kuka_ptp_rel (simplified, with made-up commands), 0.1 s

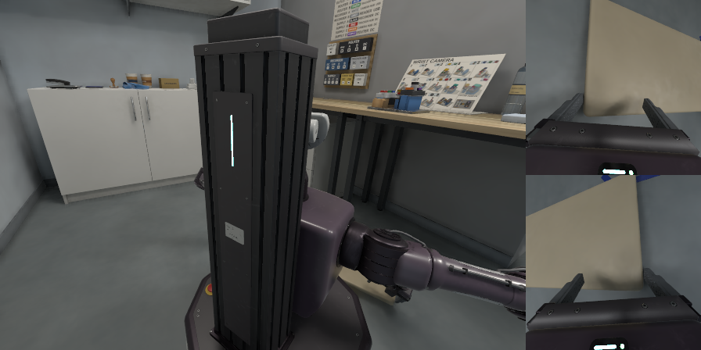R joints 76 72 -113 111 -27 -13 -60, 459 -243 77, 39 30 -87, 2 -95 -32, 110. L joints 75 69 -111 112 -28 -15 -58, 459 222 76, 38 -31 -87, -2 -95 33, 110. Torso joints 8. Base. Camera -435 -252 868, 76 54 -37, 59 -81 2

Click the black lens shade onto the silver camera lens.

R: GRIP(109.9)
SET_base({forward -1.1, left 1.5, turn_left -0.11})
